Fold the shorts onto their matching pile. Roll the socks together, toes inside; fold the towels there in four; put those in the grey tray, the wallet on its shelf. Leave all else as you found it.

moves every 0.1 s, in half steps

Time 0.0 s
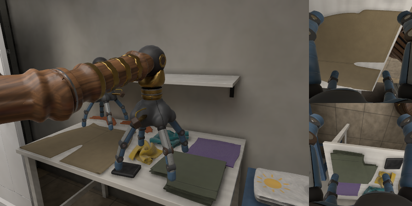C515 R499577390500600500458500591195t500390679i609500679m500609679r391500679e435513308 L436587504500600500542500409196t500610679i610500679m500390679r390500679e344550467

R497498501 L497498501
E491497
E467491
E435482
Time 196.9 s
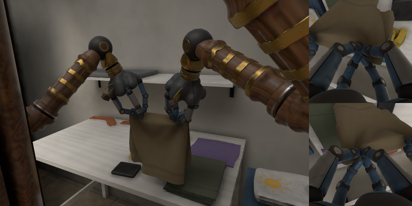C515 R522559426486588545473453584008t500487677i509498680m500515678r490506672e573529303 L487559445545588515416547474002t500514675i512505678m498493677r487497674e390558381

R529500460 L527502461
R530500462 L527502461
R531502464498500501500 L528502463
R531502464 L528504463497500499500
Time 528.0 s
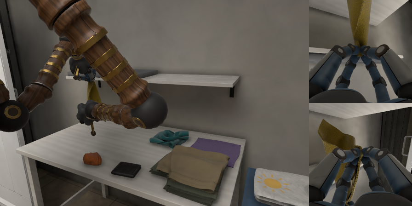C515 R402585531458531585427433488001t500488680i514501681m503509682r487495682e496541392 L409536542503571571427550453005t500511679i512498679m501486680r484500678e378550415

hold
hold
hold
hold
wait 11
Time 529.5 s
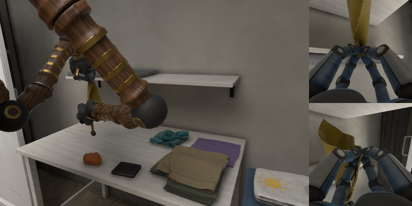C515 R402585531458531585427433488001t500488680i514501681m503509682r487495682e496541392 L409536542503571571427550453005t500511679i512498679m501486680r484500678e378550415

R499496494497498499500 L488504495498500496500e488508507
R499494489494496497500 L477510492496500493500e478514505
R500494482492494493500 L467514488494500489500
R497492477489494492500 L459518483491502487500
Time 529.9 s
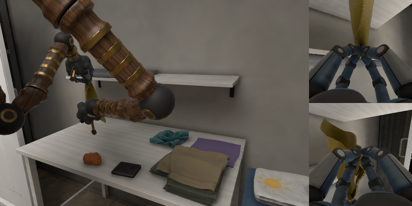C515 R403584528456536582425435489001t500488680i514501681m503509682r487495682e502536396 L404538540508573568430553452005t500511679i512498679m501486680r484500678e373553416

R499490476489492492500 L457520480491502487500
R499490478489492492500 L457520480490500485500
R502490478487492493500 L456520480490500485500
R499490476486490491500 L457520482490500485500
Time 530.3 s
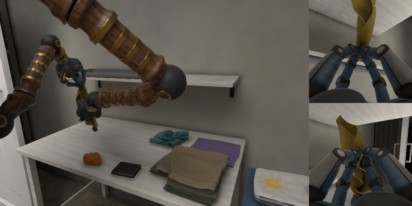C515 R403583523454546576422438490001t500488680i514501681m503509682r487495682e512524404 L395543536517575564436557449005t500511679i512498679m501486680r484499678e363556414

R497490477488490490500 L457520482490502485500
R498492479488492490500 L457520482488502486500
R499490480486490491500 L457522482487500484500
R499488480485490492500 L456522485489500483500
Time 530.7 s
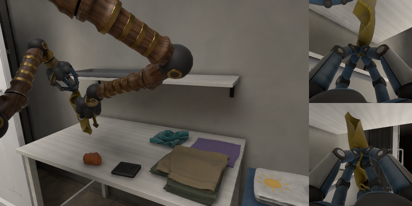C515 R403581518452556568419442490001t500488680i514501681m503509682r487495682e518509415 L387548532527578557442560445005t500511679i512498679m501486680r484499678e362556409

R498490483485490490500 L457520487488500482500
R496490484485490490500 L458520488486500482500
R495488487485488490500 L460520494486502482500
R497490490485490490500 L462516497489502483500
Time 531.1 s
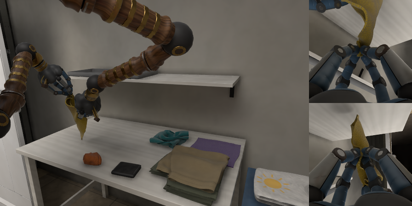C515 R403580514452565559416447490001t500488680i514501681m503509682r487495682e520491429 L380552530537578551449562440005t500511679i512498679m501486680r484499678e364555408

R496492493487492489500 L467516502487498484500
R495490496489492488500 L472514503486494487500e506504533
R495488496493494486500 L473514505485490490500
R494490497493494483500 L475514504485488492500
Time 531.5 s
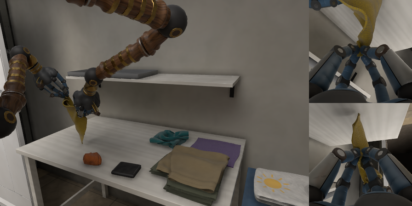C515 R403578513456574551411455489001t500488680i514501681m503509682r487495682e517476441 L373556531543579544460560431005t500511679i512498679m501486680r484499678e366555414

R494490497495496482500 L475512504485488492500e476512531
R495490498496496484500 L475512504485488492500e457518530
R492492498496496484500 L473512505485488492500e450522529
R492492498496496484500 L475512504486488491500e449520527
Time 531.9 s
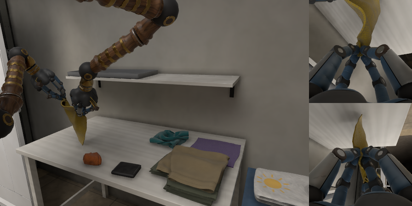C515 R402577513464581547407466488001t500488680i514501681m503509682r487495682e511465451 L368559532544581539470554421005t500511679i512498679m501486680r484499678e359558420

R493490499494496485500 L476512506485486490500e448518525
R493490499494496485500 L478512505484486491500e448514525
R493492499496496484500 L478510505485488492500e459510526
R492492498496496484500 L478510505485488492500e461510525
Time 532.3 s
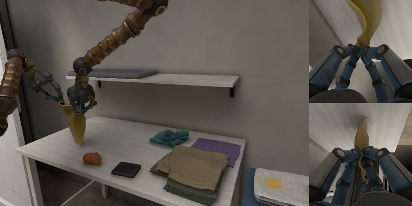C515 R401575513472586543404476486001t500488680i514501681m503509682r487495682e503455460 L363562533545583534482545413005t500511679i512498679m501486680r484499678e350561424

R492490498496496484500 L480510504485488492500e456512523
R491490500496498484500 L480510506486488491500e459510522
R491492500496498484500 L480510506486488491500e459508522
R491490500496496484500 L480508504485486492500e458506520
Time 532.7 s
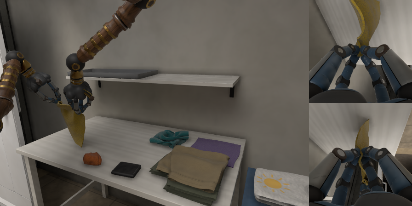C515 R399573513482590540402487484001t500488680i514501681m503509682r487495682e493446467 L359564535547583529494536407005t500511679i512498679m501486681r484499678e341563429

R489490501495496482500 L480508504485486492500e463504520
R489492501495496482500 L482508505486488491500
R489492501496496484500 L482508505486488491500
R489492501496496484500e460484519 L482506505485488492500
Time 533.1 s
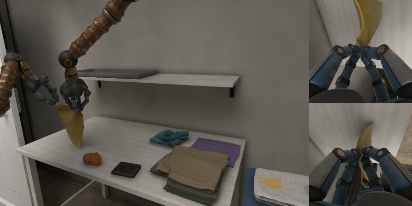C515 R397572514492593537402499481001t500488680i514501681m503509682r487495681e481439473 L355566537550583524505525403005t500511679i512498679m502486681r485499678e335564432

R488490504496496484500e465494516 L484506504485488492500
R486492503496498484500e464496517 L486506503486486491500
R486492503496498484500 L487504505486486491500
R484492504496496484500 L485504506486488491500
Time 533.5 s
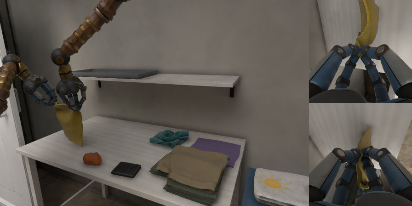C515 R395571515501594534403509479001t500488680i514501681m503509682r487495682e472437477 L352568538553583520515514402006t500511679i512498679m502486681r485498678e330564436

R482492505496496484500e457496516 L484504504486488491500
R483492507497496486500e462504513 L486502503485488492500
R487492505497496486500e470510511 L490500503487488493500
R488492504498498488500e478518509 L492500502490490494500
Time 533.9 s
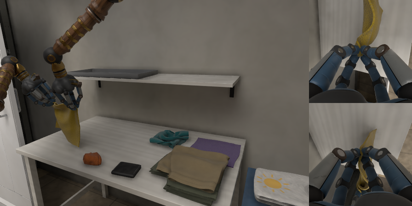C515 R391569517511594531405520475001t500488680i514501681m503509682r487495681e464437480 L349569539556581516525501403006t500511679i512498679m502486681r485498678e324564439

R491494500498498492500e477510508 L494500501493492495500t500484490
R493498499499498494500e480502506 L496500500494494497500
hold
R498498496
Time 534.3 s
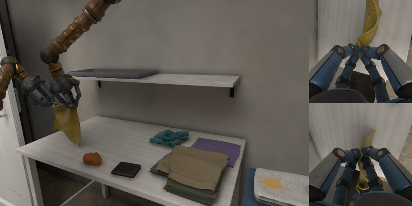C515 R390569518515594531406523474001t500488680i514501681m503509682r487495681e460438481 L348569540557581515529497404006t500511679i512498679m502486681r485498677e322564440

hold
hold
hold
hold
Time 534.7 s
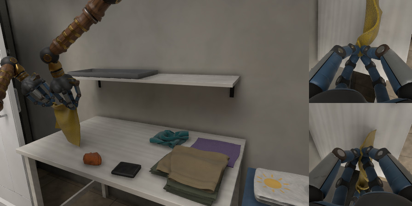C515 R390569517515594531406523474001t500488680i514501681m503509682r487495681e460438481 L348569540557581515529497404006t500511679i512498679m502486681r485498677e322564440

R503498496
R504498495
hold
hold
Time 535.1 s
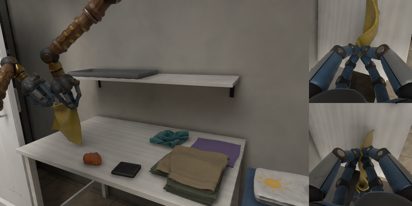C515 R390569517515594531406523474001t500488680i514501681m503509682r487495681e460438481 L348569540557581515529497404006t500511679i512498679m502486681r485498677e322564440

hold
hold
hold
hold
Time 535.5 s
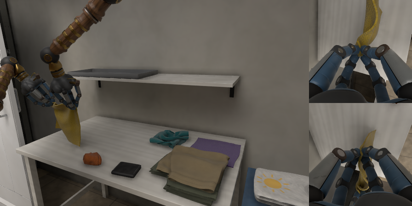C515 R390569517515594531406523474001t500488680i514501681m503509682r487495681e460438481 L348569540557581515529497404006t500511679i512498679m502486681r485498677e322564440

hold
hold
hold
hold
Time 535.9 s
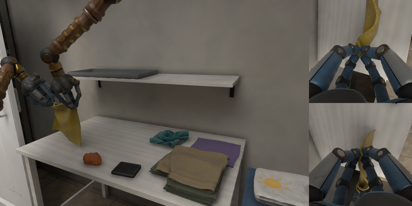C515 R390569517515594531406523474001t500488680i514501681m503509682r487495681e460438481 L348569540557581515529497404006t500511679i512498679m502486681r485498677e322564440

hold
hold
hold
hold
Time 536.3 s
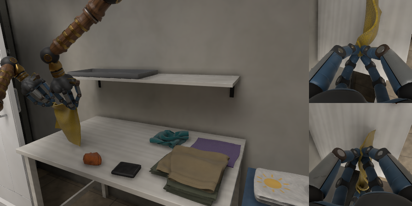C515 R390569517515594531406523474001t500488680i514501681m503509682r487495681e460438481 L348569540557581515529497404006t500511679i512498679m502486681r485498677e322564440

hold
hold
hold
hold
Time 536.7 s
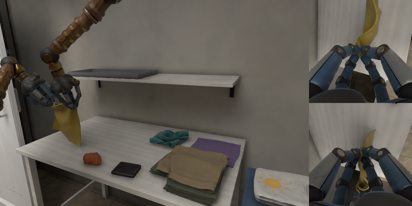C515 R390569517515594531406523474001t500488680i514501681m503509682r487495681e460438481 L348569540557581515529497404006t500511679i512498679m502486681r485498677e322564440

hold
hold
hold
hold
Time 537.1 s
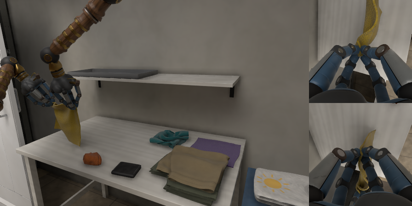C515 R390569517515594531406523474001t500488680i514501681m503509682r487495681e460438481 L348569540557581515529497404006t500511679i512498679m502486681r485498677e322564440

hold
hold
hold
hold
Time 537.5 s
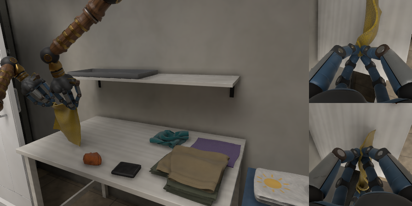C515 R390569517515594531406523474001t500488680i514501681m503509682r487495681e460438481 L348569540557581515529497404006t500511679i512498679m502486681r485498677e322564440

hold
hold
hold
hold
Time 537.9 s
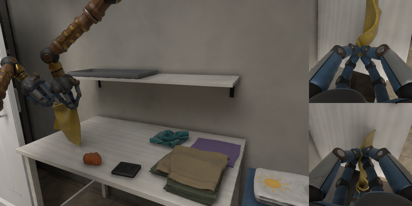C515 R390569517515594531406523474001t500488680i514501681m503509682r487495681e460438481 L348569540557581515529497404006t500511679i512498679m502486681r485498677e322564440

hold
hold
L501496497
hold
L504498498
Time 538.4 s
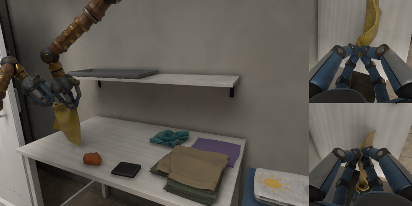C515 R390569517515594531406523474001t500488680i514501681m503509682r487495681e460438481 L348569540557581515529497404006t500511679i512498679m502486681r485498677e322564440

L504498498502500499500
hold
L501496497
L503496496
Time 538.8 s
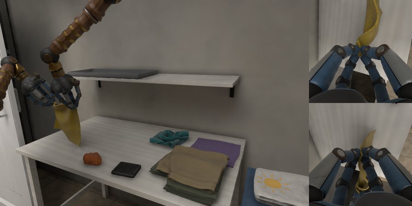C515 R390569517515594531406523474001t500488680i514501681m503509682r487495681e460438481 L348569540558580515528498404006t500511679i512498679m502486681r485498677e322564440

L504496498502500499500
hold
L503498496501498497500
L503498496
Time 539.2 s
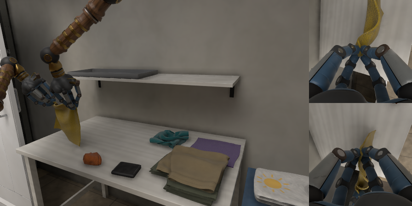C515 R390569517515594531406523474001t500488680i514501681m503509682r487495681e460438481 L349568540559579516529498404006t500511679i512498679m502486681r485498677e323564440

L501496497502500499500
L501496497
L503498496502500499500
hold
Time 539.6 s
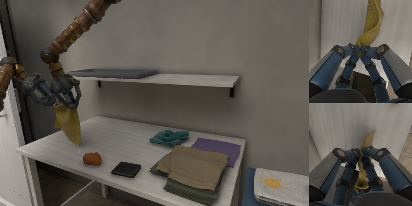C515 R390569517515594531406523474001t500488680i514501681m503509682r487495681e460438481 L349568540559579517529499404006t500511679i512498679m502486681r485498677e323564439

L501498497
L501498497
L501498497502498499500
hold
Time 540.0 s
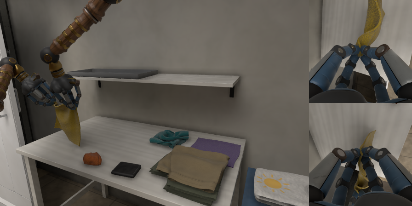C515 R390569517515594531406523474001t500488680i514501681m503509682r487495681e460438481 L349568541559579518530499404006t500511679i512498679m502486681r485498677e324564439

L500500496502500499500e490500498
Le487500498
hold
L500500496502500499500
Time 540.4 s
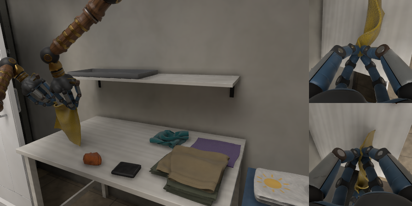C515 R390569517515594531406523474001t500488680i514501681m503509682r487495681e460438481 L349568540559578518529500404006t500511679i512498679m502486681r485498677e324564438

hold
L498500496
L497500495
hold
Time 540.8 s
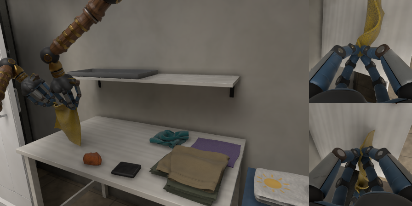C515 R390569517515594531406523474001t500488680i514501681m503509682r487495681e460438481 L349569540560578518529500404006t500511679i512498679m502486681r485498677e323564437

hold
L498500496502498499500
Le492500498
hold
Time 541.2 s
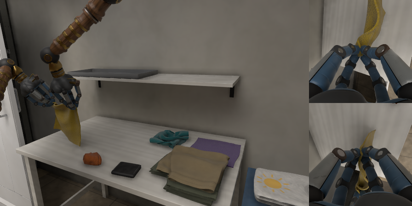C515 R390569517515594531406523474001t500488680i514501681m503509682r487495681e460438481 L348569540560578519530500405006t500511679i512498679m502486681r485498677e323564436

L501498497
L498498496
L498498496
hold
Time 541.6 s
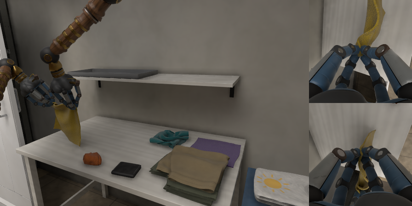C515 R390569517515594531406523474001t500488680i514501681m503509682r487495681e460438481 L348569540560578519530500405006t500511679i512498679m502486681r485498677e322564436

L499498498
hold
hold
hold
hold
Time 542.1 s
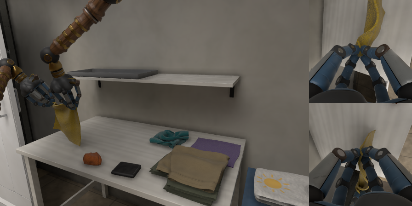C515 R390569517515594531406523474001t500488680i514501681m503509682r487495681e460438481 L348569540560578519530500405006t500511679i512498679m502486681r485498677e322564436

hold
L502498495
L504498495
L504496495
hold
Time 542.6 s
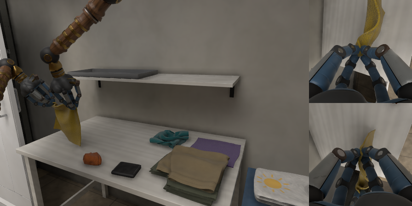C515 R390569517515594531406523474001t500488680i514501681m503509682r487495681e460438481 L348569540560578519530500405006t500511679i512498679m502486681r485498677e322564436

L501498497
hold
hold
R503498496 L503498496 B500501500
